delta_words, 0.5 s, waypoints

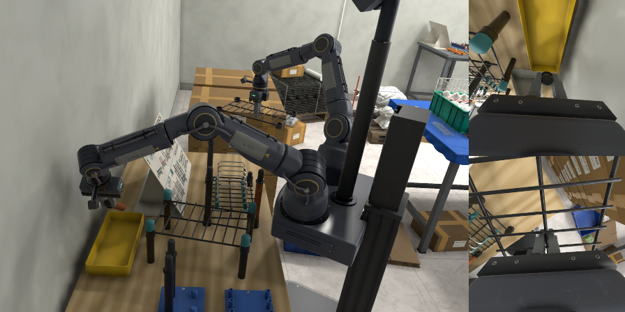R 157 655 1728, 0 100 0, 47 0 88, 6. L -334 711 1014, 1 89 45, -100 0 1, 20. Base. Camera 910, 4 45 89, 100 -8 0

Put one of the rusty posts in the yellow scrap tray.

R up 2 tipaway 0 close 6 L left 7 down 92 near 25 tipaway 2 ccw 3 close 20
